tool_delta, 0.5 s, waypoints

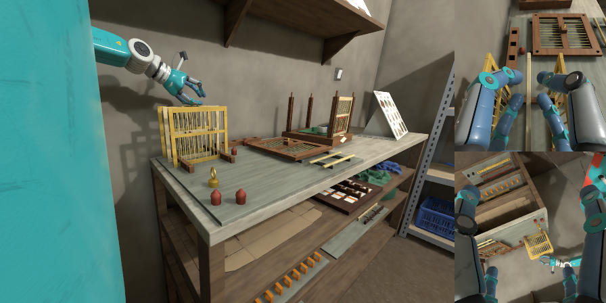R 354 -79 -93, -48 77 42, -71 -62 33, 126, tips 0 -73 123, 72 0 123, 0 72 123, -72 0 123. L -98 -5 654, 71 51 49, 70 -61 -37, 26, tips 0 19 123, 20 0 123, 0 -20 124, -20 0 123. Base. Head 55 16. Camera 217, 0 28 96, 100 0 0

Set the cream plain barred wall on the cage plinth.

R500500500t500500500m500500500 L480477513500501501500t500500499i500500499m500500500r500500500 B500500500
